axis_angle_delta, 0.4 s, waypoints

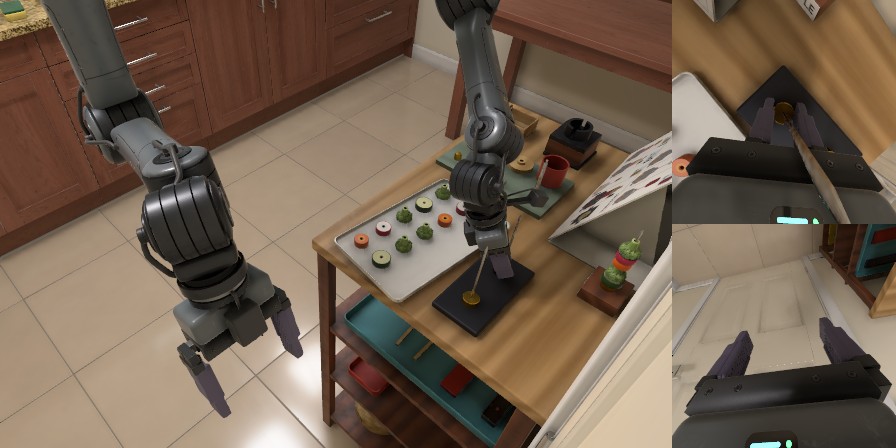R 456 -309 233, 34 0 -94, 0 100 0, 94. L 499 213 40, 34 26 -91, 61 -79 0, 29. Base. Camera 725 -443 760, -51 49 -71, 69 72 0

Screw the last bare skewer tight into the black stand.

right position: 0.0 0.0 0.0
left position: 0.1 -0.1 0.0; rotation: 0.00 -0.01 -1.00 37.5; gripper: 0.1
base: 0.0 0.0 0.0
